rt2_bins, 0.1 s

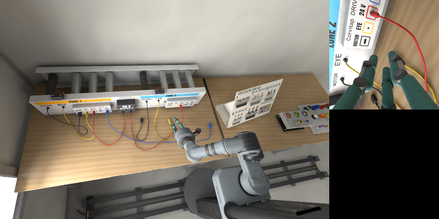R 473 386 86, 81 4 -59, -26 -88 -41, 25. Base. Camera 119 667 1004, 43 -21 -88, -15 -98 16

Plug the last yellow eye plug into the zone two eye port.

0 122 132 123 128 128 128 206 128 128 128
